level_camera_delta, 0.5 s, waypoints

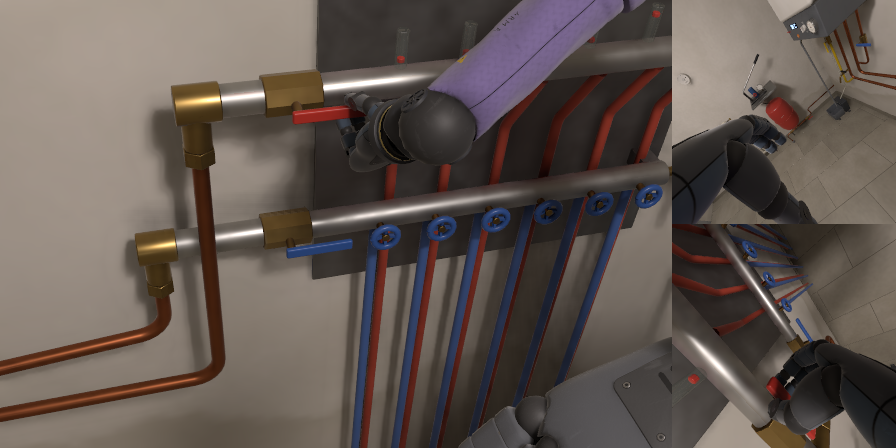R 37 514 785, -48 -3 87, -1 100 2, 11, tips 17 28 105, 26 54 106, 7 54 106. L 121 344 196, 0 100 0, 97 0 26, 83, tips 17 11 104, 26 -92 107, 7 -92 107. Camera 1634, 2 66 75, 100 -3 0

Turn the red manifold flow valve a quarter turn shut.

R495525500478499541489t501512496i500493497m500496499 L500500500500500500500
